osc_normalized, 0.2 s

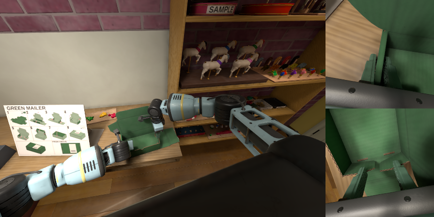R 513 -114 71, 3 1 -100, 100 1 3, 52. L 527 100 27, 67 12 -74, 0 -99 -15, 16. Base. Camera 113 -26 632, 71 -23 -66, -30 -95 0

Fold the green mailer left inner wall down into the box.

[0.000, 0.000, 0.000, 0.000, 0.000, 0.000, 0.05, -0.002, 0.015, -0.137, 0.000, 0.000, 0.000, 0.75, 0.000, 0.000, 0.000]
